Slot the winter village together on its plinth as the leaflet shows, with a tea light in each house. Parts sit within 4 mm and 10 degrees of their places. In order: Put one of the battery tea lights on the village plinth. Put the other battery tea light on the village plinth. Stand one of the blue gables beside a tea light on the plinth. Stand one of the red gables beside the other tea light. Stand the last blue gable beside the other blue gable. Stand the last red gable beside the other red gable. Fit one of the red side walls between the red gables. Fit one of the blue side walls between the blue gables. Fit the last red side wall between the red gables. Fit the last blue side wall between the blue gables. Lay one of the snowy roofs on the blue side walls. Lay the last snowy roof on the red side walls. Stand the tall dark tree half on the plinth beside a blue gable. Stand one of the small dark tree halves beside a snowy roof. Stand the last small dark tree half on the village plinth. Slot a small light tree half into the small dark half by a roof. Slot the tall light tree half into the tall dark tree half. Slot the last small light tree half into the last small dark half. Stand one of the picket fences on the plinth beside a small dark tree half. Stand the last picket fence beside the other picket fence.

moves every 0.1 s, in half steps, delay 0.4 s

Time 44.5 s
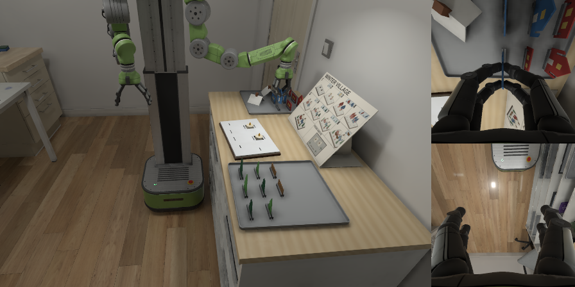C534 R408628521500600500599500512126t518426647i518574647m482574647r482426647e383593588 L596638581501600499599500511000t519505646i518493646m482494646r482506646e523596594

L458500400498496501500e489498462
L458502403498496501500e491494461
L458500403498496501500e491496461
L458500403497496499500
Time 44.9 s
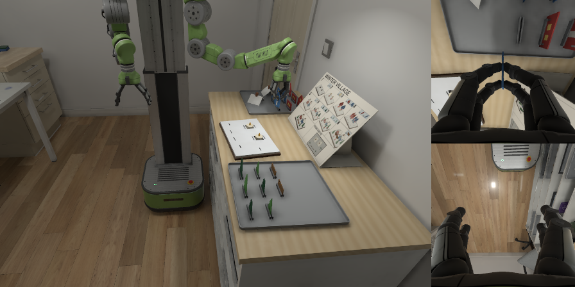C534 R408628521500600500599500512126t518426647i518574647m482574647r482426647e383593588 L588636560500600500599500514000t519505646i518493646m482494646r482506646e519596587

L458500400497496499500
L458500400498496501500
L458500400498496501500
L460502407
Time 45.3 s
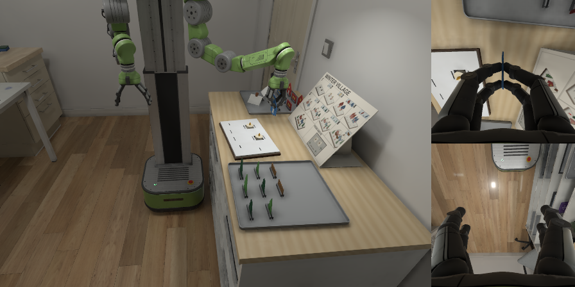C534 R408628521500600500599500512126t518426647i518574647m482574647r482426647e383593588 L579636539499600500599501517000t519505646i518493646m482494646r482506646e517595578

L465506418497496499500
L469512432
L479518454
L488520474
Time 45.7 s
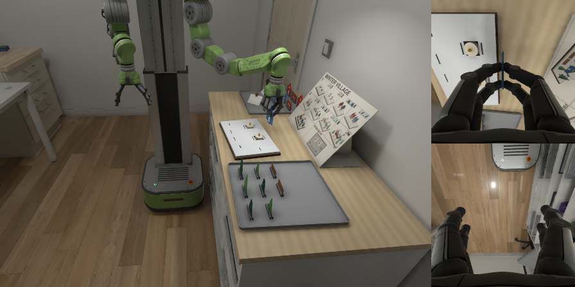C534 R408628521500600500599500512126t518426647i518574647m482574647r482426647e383593588 L572637519499600500598501519000t519505646i518493646m482494646r482506646e517595568

L495514492
hold
hold
hold
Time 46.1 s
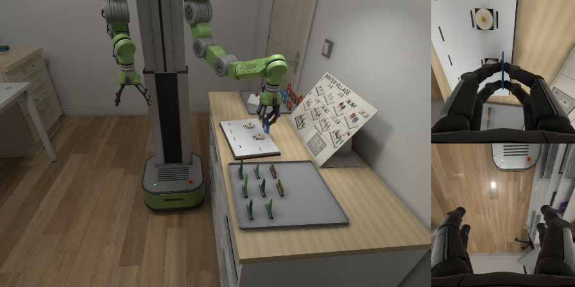C534 R408628521500600500599500512126t518426647i518574647m482574647r482426647e382593588 L564640501499600499598501521000t519505646i518493646m482494646r482506646e516594559

hold
hold
hold
hold
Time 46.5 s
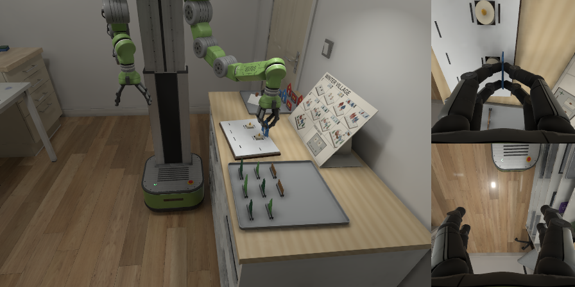C534 R408628521500600500599500512126t518426647i518574647m482574647r482426647e382593588 L564642500499600499598501522000t519505646i518493646m482494646r482506646e516595559

L498496504
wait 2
Lt500477486i500534476m500533478
L497500499
L499504498503504501500
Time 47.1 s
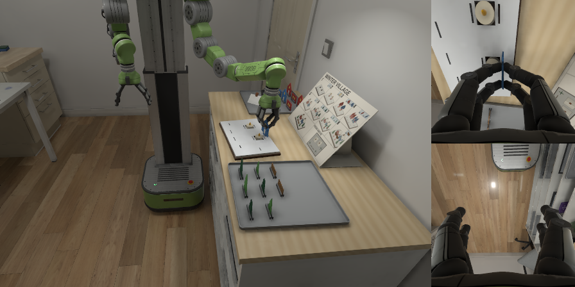C534 R408628521500600500599500512126t518426647i518574647m482574647r482426647e382593588 L564642500499600499598501521000t519505646i518493646m482494646r482506646e516595559

L499506498503506501500
L499508498
L497510502
L497510502
L497510502
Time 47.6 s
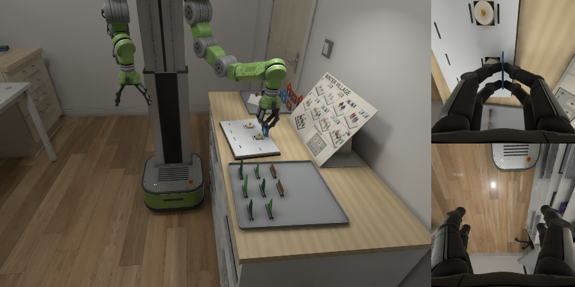C534 R408628521500600500599500512126t518426647i518574647m482574647r482426647e382593588 L564643500499600500598501520000t519505646i518493646m482494646r482506646e516595558

L498510501
L498508501
L498502501
hold
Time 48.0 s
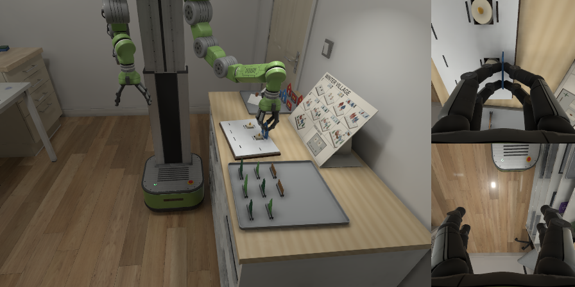C534 R408628521500600500599500512126t518426647i518574647m482574647r482426647e382593588 L564645499499600500598501519000t519505646i518493646m482494646r482506645e516596558

hold
Lt500488494i500519490m500518491r500482490
Lt500499500i500501500m500501500r500499500
Lt500501500i500499500m500499500r500501500
Lt500501500i500499500m500499500r500501500
Lt500502499i500499499m500499499r500501499
Lt500502499i500498499m500498499r500502499
Lt500510500i500491500m500490500r500509500
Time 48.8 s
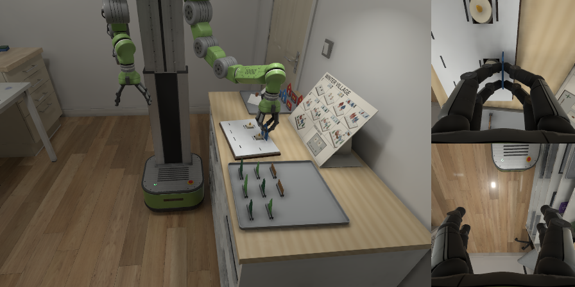C534 R408628521500600500599500512126t518426647i518574647m482574647r482426647e382593588 L564647499499600500598501519000t519506646i518492646m482493646r482507646e516596558

Lt500514500i500486500m500485500r500515500
Lt500512501i500490501m500488501r500512501
Lr500507501
Lm500498500
